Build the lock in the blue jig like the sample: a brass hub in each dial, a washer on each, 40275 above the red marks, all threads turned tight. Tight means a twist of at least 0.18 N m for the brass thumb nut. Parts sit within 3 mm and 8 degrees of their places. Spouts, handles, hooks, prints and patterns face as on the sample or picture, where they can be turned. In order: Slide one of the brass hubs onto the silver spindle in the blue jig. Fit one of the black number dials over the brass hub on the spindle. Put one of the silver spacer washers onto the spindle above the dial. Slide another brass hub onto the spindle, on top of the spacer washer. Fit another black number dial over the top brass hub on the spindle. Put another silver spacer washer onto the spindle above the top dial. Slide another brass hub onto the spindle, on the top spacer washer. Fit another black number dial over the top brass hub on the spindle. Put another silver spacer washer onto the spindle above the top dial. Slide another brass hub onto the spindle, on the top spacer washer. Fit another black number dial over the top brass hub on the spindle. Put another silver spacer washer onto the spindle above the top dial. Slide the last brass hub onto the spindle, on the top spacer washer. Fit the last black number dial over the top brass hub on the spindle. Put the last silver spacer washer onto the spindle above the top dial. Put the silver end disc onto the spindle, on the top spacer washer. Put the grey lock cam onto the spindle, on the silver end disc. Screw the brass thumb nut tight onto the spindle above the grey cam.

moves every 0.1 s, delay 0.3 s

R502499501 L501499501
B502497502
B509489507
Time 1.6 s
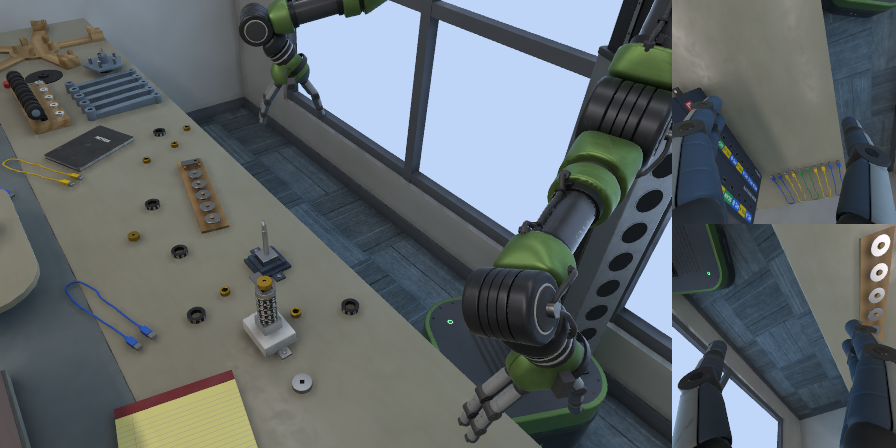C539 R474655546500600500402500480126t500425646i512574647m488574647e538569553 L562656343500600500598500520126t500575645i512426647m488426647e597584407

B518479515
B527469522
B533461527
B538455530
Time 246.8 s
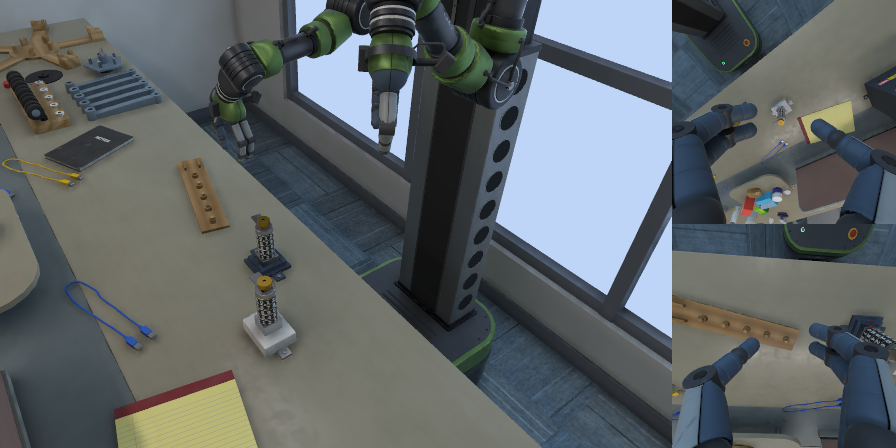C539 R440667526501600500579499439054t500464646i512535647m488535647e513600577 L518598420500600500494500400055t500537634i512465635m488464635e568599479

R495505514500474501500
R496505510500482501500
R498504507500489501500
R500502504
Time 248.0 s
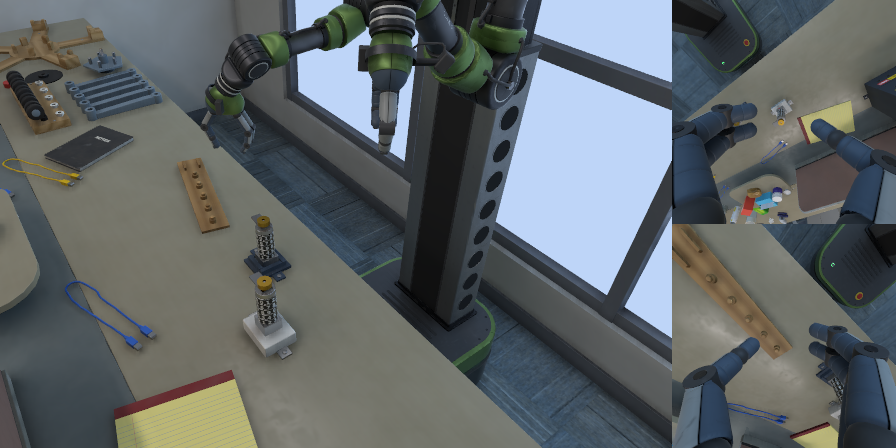C539 R436669534500600500599500485054t500464646i512535647m488535647e521600584 L518598420500600500494500400055t500537634i512465635m488464635e568599479

hold
hold
hold
hold
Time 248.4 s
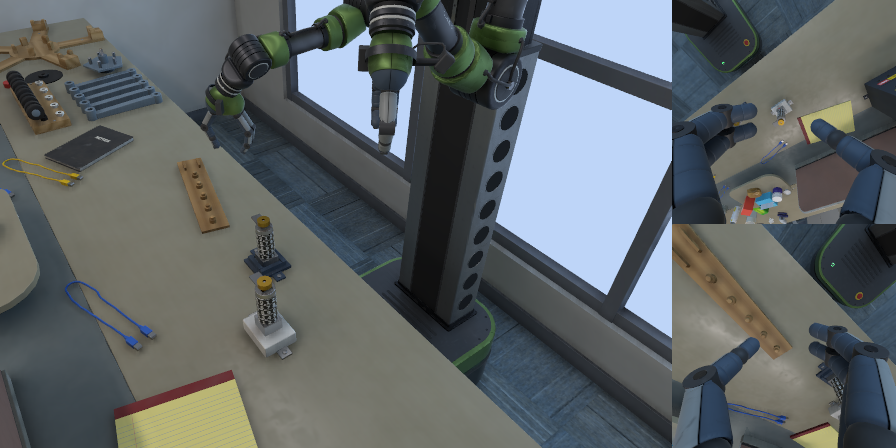C539 R436669534500600500599500485054t500464646i512535646m488535647e521600584 L518598420500600500494500400055t500537634i512465635m488464635e568599479

done
